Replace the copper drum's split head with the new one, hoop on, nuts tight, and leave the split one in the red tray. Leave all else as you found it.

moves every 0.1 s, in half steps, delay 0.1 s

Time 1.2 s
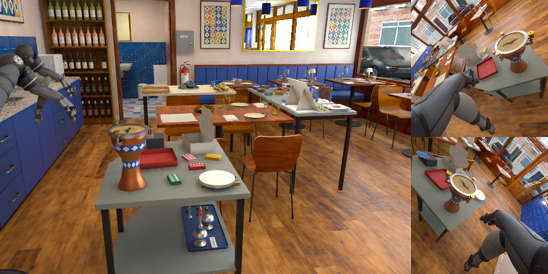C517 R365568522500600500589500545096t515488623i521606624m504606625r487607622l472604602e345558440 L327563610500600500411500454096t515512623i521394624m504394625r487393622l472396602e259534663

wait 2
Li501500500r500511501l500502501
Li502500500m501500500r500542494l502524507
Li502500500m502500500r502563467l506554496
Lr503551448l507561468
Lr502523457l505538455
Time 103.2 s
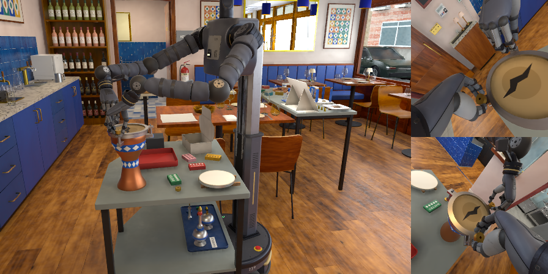C517 R393587605500600500548500412022t515528625i523563625m506567626r490541564l479539559e423534689 L409591564500600500600500507020t515470624i524436625m506435625r490459558l478460553e513549557

L500500500500392500500t501484495i498510497m500508497r500499498l500499498
L499500501500388500500t501487496i498508498m500506498
L499500501500390500500t501490497i498507498m500504498r500499499l500499499
L500500500499414499500t501491498i498506498m500503499r500499499
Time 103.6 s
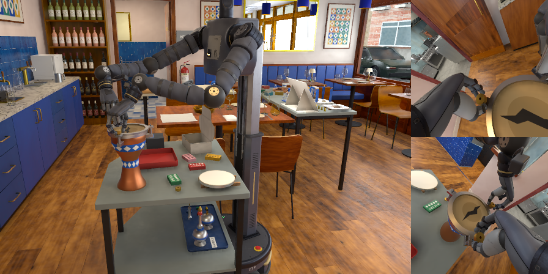C517 R393587605500600500548500412022t515528625i523563625m506567626r490541564l479539559e423534689 L409591564499600501565500576020t515470624i525436626m506435625r490458557l478459551e505556570

L500498500499444499500t501492498i498505498
L501492499499472499500t501494499m500502500r500499499
L503486500499490499500t501495499i499504499
L503482500t501493498m500503499
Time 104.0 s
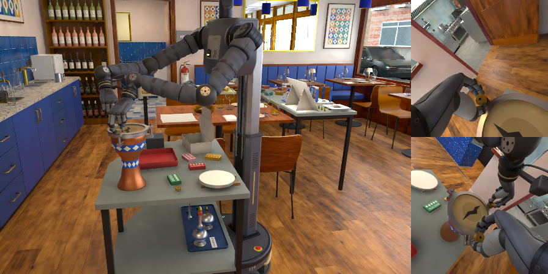C517 R393587605500600500548500412022t515528625i523563625m506567626r490541564l479539559e423534689 L409589564500600500542500591021t515472624i524436625m506435625r490457556l478458551e500555576

L500482500e495490491
L500488500
Lt501492498i499505499
Lt501491498i499506499
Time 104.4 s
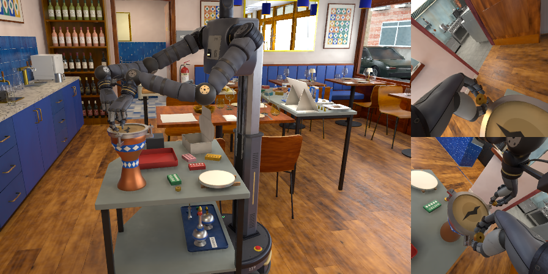C517 R393587605500600500548500413022t515528625i523563625m506567626r490541564l479539559e423534689 L409587564500600500542500591021t515471624i524435625m506435625r490457556l478458551e499554575

L500498500m500504499
hold
Lt501492498m500503499
L500498503t501493498i499505498
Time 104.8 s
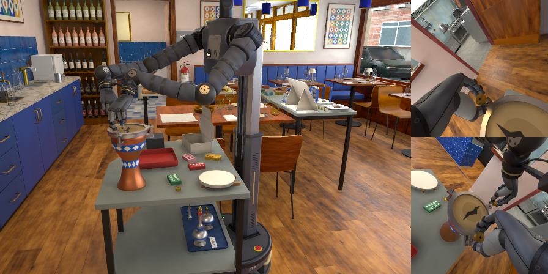C517 R393587605500600500548500412022t515528625i523563625m506567626r490541564l479539559e423534689 L409587564500600500542500591021t515471624i524436626m506435625r490457556l478458551e499554575

Lt501494499i499504499m500502499
hold
Lt501493499i499504499
Lt501493498
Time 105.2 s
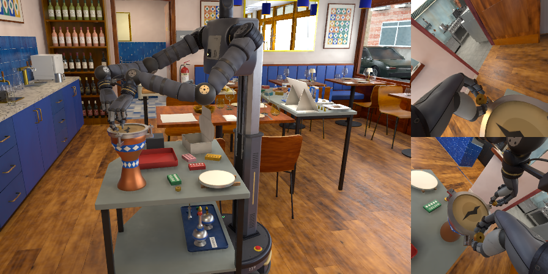C517 R393587605500600500548500412022t515528625i523563625m506567626r490541564l479539559e423534689 L409587564500600500542500591021t515471624i524436626m506435625r490457556l478458551e499554575

hold
R501496504500502500500 L508498500t501495499r500500501
R506492513500508500500 L525494501500504500500t501494499
R516490529500516500500e490512560 L548494502500508500500t501493498m500503499
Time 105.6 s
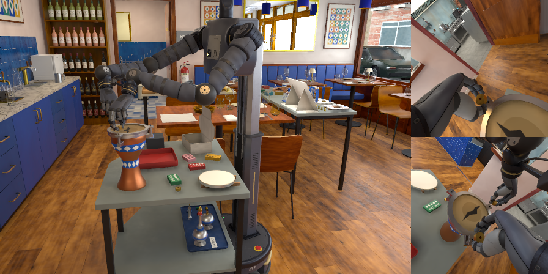C517 R394586606500600500546500411022t515528625i523563625m506567626r490541564l479539559e423535692 L411586564500600500544500590022t515472624i524436626m506435625r490457556l478458551e501555574

R525488545500526500500 L576502506500510500500t501492498
R531494555500534500500 L591512514500514500500r499500499
R533506557500538500500 L597526523501516499500t501492498i499505498
R531520555500538500500 L592542530501514499500t501490498i499506498m500504499e593528483
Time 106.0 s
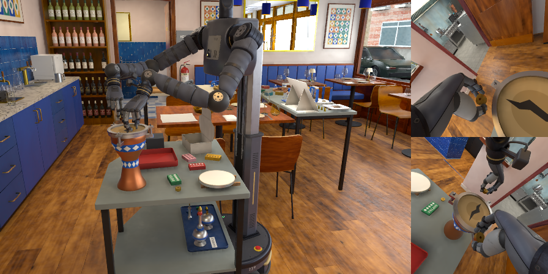C517 R399585617500600500524500403022t515528625i523563625m506567626r490541564l479539559e422539711 L429589567500600500552500585021t515471624i524436625m506435625r490457556l478458551e518562569

R529536549500538500500 L583554535500514500500t501488497i499507498m500505498e588524490
R526548544499538499500 L576562542500514500500r500499500e582522498
R524558538499538499500 L569568548501512499500t501491498i499505499m500503499
R523568534500538500500 L563570554501512499500t501492498
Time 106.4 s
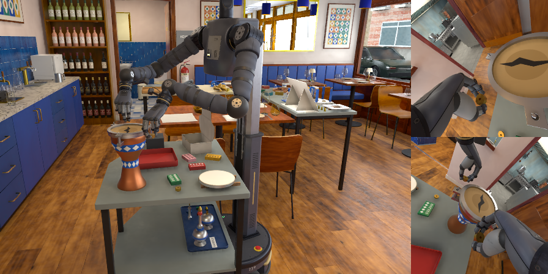C517 R405595627500600500496500400022t515528625i523563625m506567626r490541564l479539559e428545727 L446602576500600500560500580021t514471624i524436625m506435625r490457556l478458551e536567568

R526576528501538499500 L560572559500510500500
R529580520501538499500 L557572562500510500500t501493498
R531582513500538500500 L554574562500508500500e546512523
R534584504500538500500 L551576562500506500500t501494499
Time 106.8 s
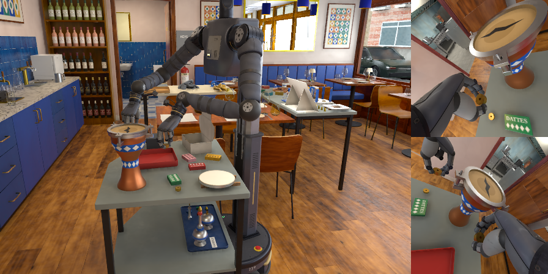C517 R411612631501600500468500405022t515528625i523563625m506567626r490541564l479539559e437554731 L458617589500600500566500575021t514471624i524436625m506435625r490457556l478458551e549570573

R540584499500538500500 L549576563500506500500t501493499
R541584495501538501500 L548576565501506499500t501492498
R546586491501538501500 L547576563500504500500
R550584487500538503500 L547576560500502500500t501493498i499504499m500502499e522512536
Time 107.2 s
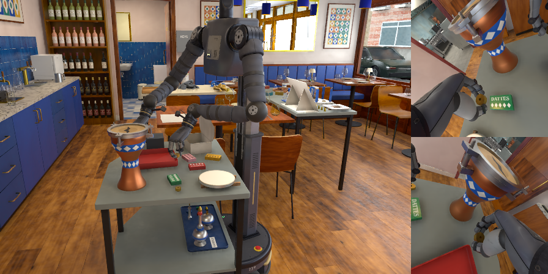C517 R420631630501600500443501418022t515529625i523563625m506567626r490541564l479539559e451567727 L469634602500600500569500573021t514471624i524436625m506435625r490457556l478458551e556574581

R552584483500538503500 L544576554t501494499e517510533
R548582481500538500500 L537576547e511512536
R543584482500538500500 L532576538t501493498e507512537
R533580486501536501500 L524568527500498500500t501492498e500510533
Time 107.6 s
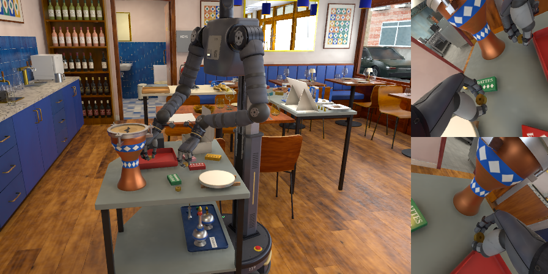C517 R430649627501600500422500437022t515529625i523563625m506567626r490541564l479539559e470577717 L477650613500600500569500572021t514472624i523436626m506435625r490457556l478458551e559576588

R519566491501530501500 L513556515500496500500m500503499e495508524
R507550496501520501500 L507542507t501490497i499506498m500504498e492506518
R503536500 L501532501t501489497i499507498m500505499e491504511
R500522500499502501500t500501500m500499500 L500520500t501494499i500504499m500502500
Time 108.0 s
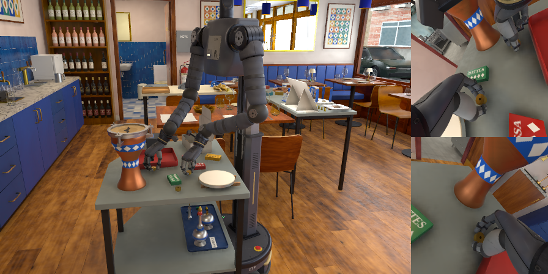C517 R433661626501600500414501450022t515529625i523563625m506567626r490541564l479539559e477579708 L479661615500600500568500574021t514471624i523436625m506435624r490457556l478458551e557577592

Rt500501500m500499500 L499508499t500499500i500500501m500500501
R500502500t500499500i500502500m500502500 Lt500502500i500498500m500498500
Rt500497500i500503500m500503500 Lt500503500i499497500m500497500
R499502499t500495500i500505500m500504500 Lt500504500i500496500m500496500
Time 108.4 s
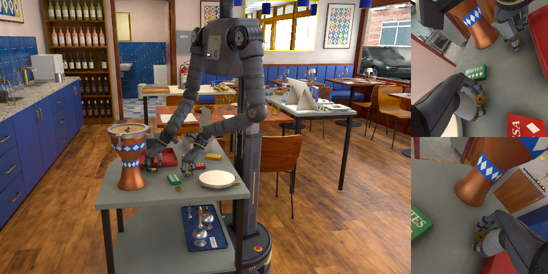C517 R433661625500600500413500450023t515528625i523565625m506569626r490541564l479539559e478579707 L479662615500600500568500574025t514473624i523434626m506433625r490457556l478458551e557578593

Rt500491500i500508500m500507500 L499500499t500507500i500491500m500493500r500501502l500501501
Rt501488500i500509500m500507500r500500501l500500501 Lt501507500i500489500m500494500r500502503l501502503
Rt501488500 Li500489499r500502506l501502506
Rt501491499r500500501 Li500493499m500498500r500500504l500500504
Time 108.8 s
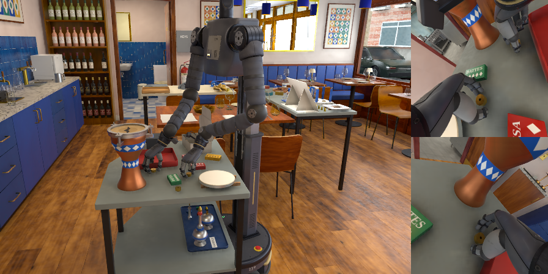C517 R433662625500600500414500450042t515518625i523574625m506576625r490541565l479539559e477579707 L479662614500600500568500574041t515480624i523424625m506426625r490459560l478460554e557578593

Rm500502500 Li501500500r500501503l500500502
Rt500500499 Li500503500r500500502l500500502
Rt500504500 Lr500500502
Li500502500r500500502
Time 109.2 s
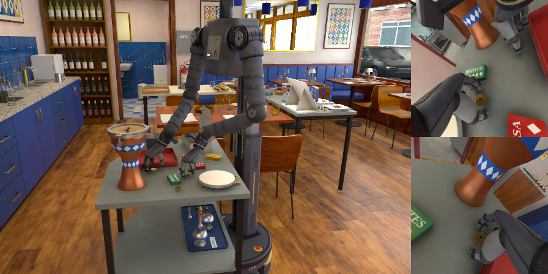C517 R433662625500600500414500450047t516514624i523575625m506577625r490541566l479539559e478579707 L479662614500600500568500574042t515481624i524423625m506425625r490459563l478460557e557578593

Lr500500502l501500501
Rt499502501m501501500 Ll501500501
R500492500 L500492500r500501501
R500478500m500499500 L500476500r500501501l500501501
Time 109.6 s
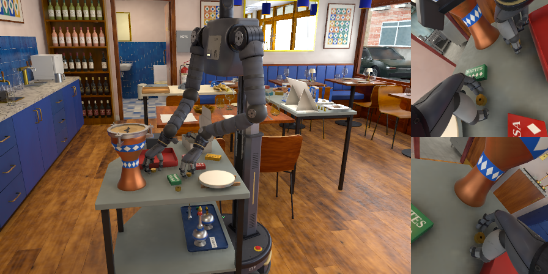C517 R433661625500600500414500450043t515518625i523575625m507577625r490541566l479539559e478579708 L479661614500600500568500574042t515481624i524425625m506425625r490459565l479460559e557578592

R500464500t501512498i500493499m499493499l500500499 L501462499t500498500i500501500m500501500
R499452501500498500500t500503500i500498500m500498500l500500501 L501452499t501490499i499505500m500505499r500500499l500500499
R499444501500492500500t500504500i500496500m500496500l500500501 L496440496500506500500t500497500i500501500m500502500r500500501l501500500
R496440504500486503500t500505499i500498500m500497500l501500500e476494536 L488422487500516500500t501488498i499506499m500506498r500500498l501500499e508484455
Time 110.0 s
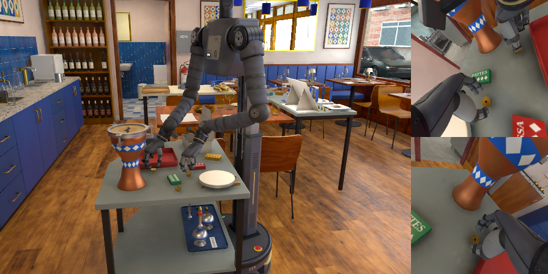C517 R433651625500600499415500448034t515523624i524571625m506573625r490541566l479539560e477579712 L479651614500600500569500573033t516475624i523428625m506428625r490460565l478461559e560576589

R490436507498480504500t502524492i499488497m499488496r500500498l500500498 L479410474500522500500t499504500i500499500m500498500r500500501l500500501e500478438
R485434508497476503500t500502500i500499500m500499500r500500501l500500499 L469408463500524500500t499505501e493476433
R484434509497476503500t499492502m500501501 L464410454500524500500l500500501e488472433
R483432511497478503500t499486504l500500501 L461410449500524500500
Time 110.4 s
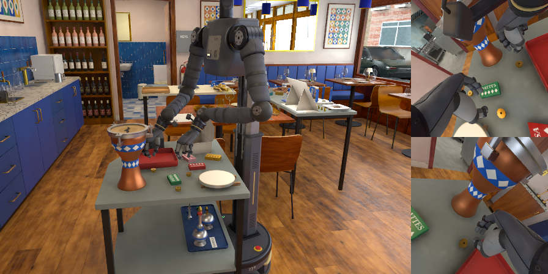C517 R430637627497600498424496435022t515531623i523567625m506569624r490540566l479539559e469576722 L473631607500600500580500560037t515479624i523427625m506427625r490460566l478461560e559571576

R484430509499478501500 L460412447500522500500
R487428509499476501500 L459412446500522500500
R488426508497476503500 L457414444500524500500
R487424506497478503500 L454416444500524500500e469452433
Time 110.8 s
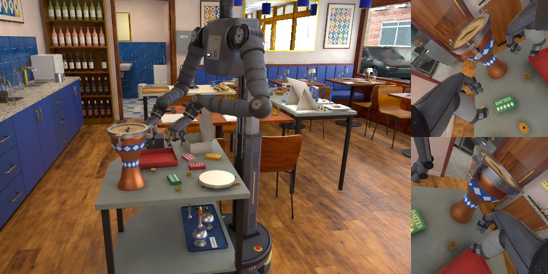C517 R427622629496600495437494423030t515524625i523569625m506569625r490541566l478539560e459571729 L464612595500600500589500545038t515479625i523427625m506426625r490460566l478461560e555563562

R486420502496476501500 L450418445500524500500
R487418498496476501500 L446418447500526500500
R488418492496476501500 L440424449500528500500
R488422487496476501500 L432432449500526500500
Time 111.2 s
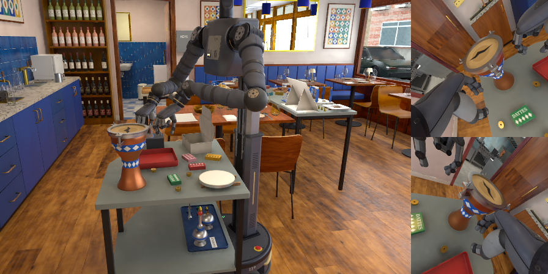C517 R424604628495600492452490413030t515524625i523569625m506569625r490541566l478539560e449564733 L452595584500600499596500527038t515479625i523427625m506426625r490460566l478461560e547553550

R487428482496474501500 L422442450501526499500
R486438475496476501500 L415454451501528499500
R482448468496476501500 L407466455500528500500
R479460462497478500500 L401480457499526501500
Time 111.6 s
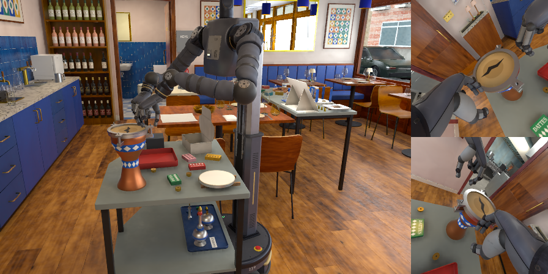C517 R421590623496599488469487406030t515524625i523569625m506569625r490541566l478539560e439557731 L434585573501600500600499507038t515479625i523427625m506426625r490460566l478461560e533546546

R479472459497480500500 L400492461501524501500
R481484455496482501500e470480465 L407504466501522501500
R482492460496484501500e477482466 L422510474499520501500
R487496468497488500500 L444514483499514501500
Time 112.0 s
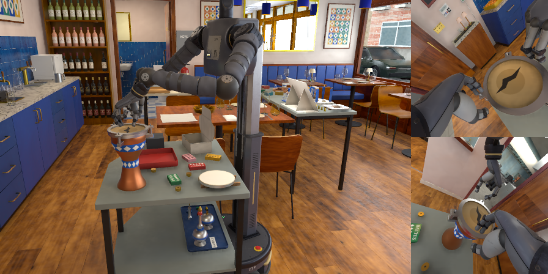C517 R417586614497599485482485403030t515524625i523569625m506569625r490541566l478539560e433553723 L414584566500600500599500490038t515479625i523427625m506426625r490460566l478461560e516542549

R492500480 L466512490499508501500
R498500489499496501500 L485506495499504501500
L496502498500502500500
R500500500500500500500
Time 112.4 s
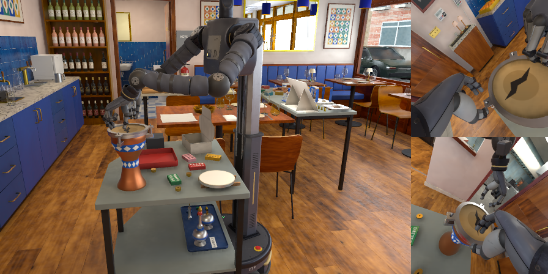C517 R416586611497599484486484402030t515524625i523569625m506569625r490541566l478539560e432552720 L409586564500600500599500485038t515479625i523427625m506426625r490460566l478461560e512541551

L500500500
hold
hold
R500512500t500503499 L500512500t501497499
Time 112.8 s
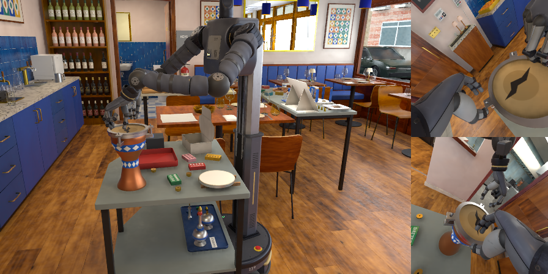C517 R416586611498599484485484402030t515524625i523569625m506569625r490541566l478539560e432552720 L409586564500600500599500485038t515479625i523427625m506426625r490460566l478461560e512541551

R500524500500498500500t500510498i500497499m500497499r500500498l501500499 L503526500t501492499i500502500m500502500r500500499l501500499
R499530499t500504499i500499500m500499500r500500499l501500500 L503532500500498500500t500497500i501500500m501500500l501500500
R497530500t501510498i500496499m500496499r500500498l500500499 L500530500t501492499i500503500m500503500l500500499
R500528500500498500500t500500501i500495501m500495501r500500501l500500501 L500526500t500498500i500506500m500506500r500500501l500500501
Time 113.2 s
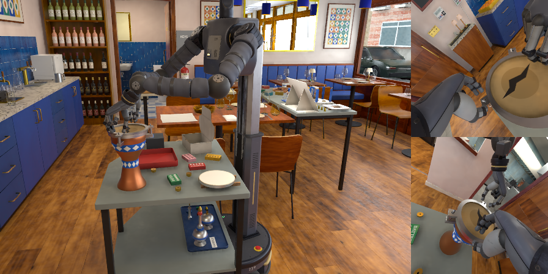C517 R415592611498599484486484402021t515531623i524567625m506567624r490541565l479539559e433553720 L409592564500600500599500486031t515474624i524428625m506427625r490460566l479461559e512543553

R500522500i500491501m500491501 L500522500t500498500i500510500m500510500
Rt499499502i500497501m500497501 Lt499502501i500504500m500504501
R501506501t500502501i500496500m500495500 L501504501t499503500i500504500m500504500
Rt500504500m500497500 L501502501t501487497i499506498m500505498r500500498l500500499
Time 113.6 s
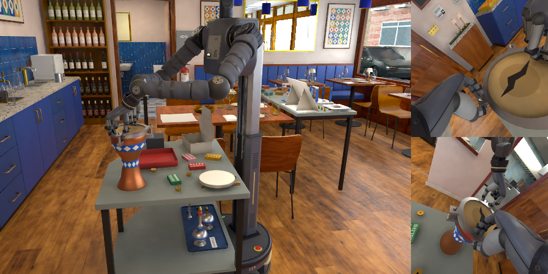C517 R415594610498599484487484402014t515532625i524561626m506561625r490541566l479539560e434554720 L409595564500600500599500486024t515473624i524435625m506435625r490460567l479461560e512544553

Rt501512496i499492498m500494498r500500499l500500499 Lt503469488i498515495m499514494r500500497l500500497
Rt502518493i498490496m500492496r500500497l501500497 Lt504465485i498517493m499515492l501500497
R500506503t501515495i499491497 L500498500t503471488i498515495m499513494r500500497l501499497
R500500503t501516495i499490497m499491497r500500497l501500497 L500492500t503472489i498516495m500514494r500500497l501499497
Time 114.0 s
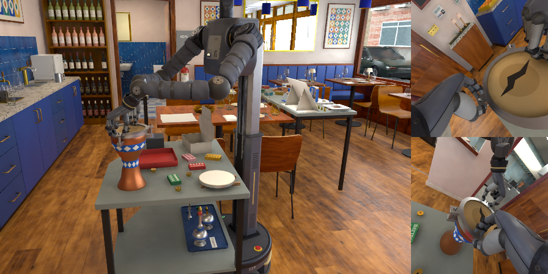C517 R415594610498599484487483402010t515534624i523559625m507559625r490541564l479539558e434554720 L409595564500600500599500486018t515470623i523437625m506437624r490460563l479461557e512544553

R500494503t502521493i498488496m499489496r500500497l501500497 L499484501t503474490i498514495m500513495r500500497
R501486501t502521492 L500478500t503477492i498513496m500511496r500500497l500500498
R500480503t501518493i498489496m500491495r500500497l500500498 L500472500t502479493i499512496m499510496r500500497l500500498
R500476503t501515495i499491497m500493497r499500497l500500498 L500468500t502482495i499510497m499509497l500500498
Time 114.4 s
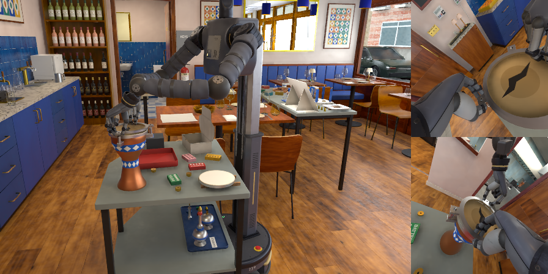C517 R415592611498599484487484402009t515534624i524559626m506559625r491540561l480539555e433553720 L409591564500600500599500486019t515470624i523437625m506437625r490460560l479460554e512543552

R501476501t501512496i499492497m499494497l500500498 L500468500t501484495i499509497m500508497r500499497l500499498
R501474501t500511497i499493498r500501497l500501498 L500480500t501482494i498510497m500508497l500499498
R501476501t500510497m499495498r500501498 L500492500t501481494
R499486501m500495498l500501499 Lt501479493i499511496m499509496r500499499l500499499
